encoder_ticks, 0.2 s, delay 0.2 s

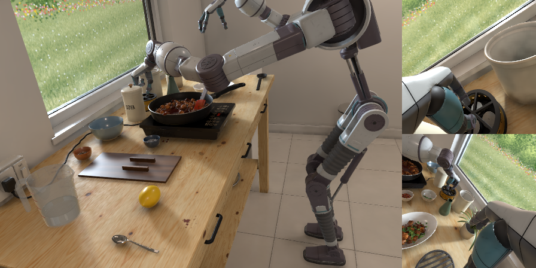R joints 73 57 -21 106 80 -92 -2, 682 -366 1214, 0 -1 -100, 82 57 -1, 119, tips 21 -14 152, 30 130 154, 6 130 155. L joints 88 20 -62 67 37 -72 45, 961 83 971, 0 0 -100, -100 -6 0, 9, tips 21 -42 152, 22 -88 155, 9 -56 79. Torso joints 496. Base. Camera 122 1514 1461, 32 -84 -43, -95 -31 -10
2884,2702,1807,3257,2954,1001,2026,119,21,-14,152,30,130,154,6,130,155,3051,2281,1347,2812,2468,1231,2557,9,21,-42,152,22,-88,155,9,-56,79,496,0,0,2048

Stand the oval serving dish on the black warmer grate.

2884,2701,1807,3256,2954,1001,2026,119,21,-14,152,30,130,154,6,130,155,3074,2281,1362,2823,2481,1196,2547,31,21,-25,153,21,-97,155,9,-54,91,496,0,0,2048
